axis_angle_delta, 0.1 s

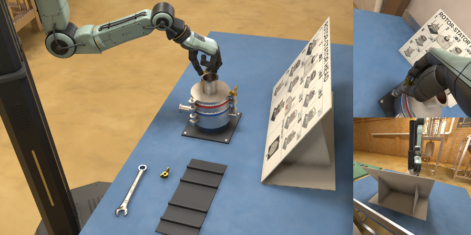R 512 -135 179, -1 0 -100, 97 -25 -1, 9, tips 20 40 149, 30 68 149, 9 68 150, -13 52 67. Base. Camera 56 -1491 1110, 19 76 -62, 95 -31 -9

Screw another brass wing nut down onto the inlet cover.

position: 0.0 0.0 -0.6; gripper: 0.0; thumb: -0.1 1.2 -0.4; index: -0.1 -0.5 -0.2; middle: -0.1 -0.7 -0.3; ring: 0.0 0.0 0.0
base: 0.0 0.0 0.0
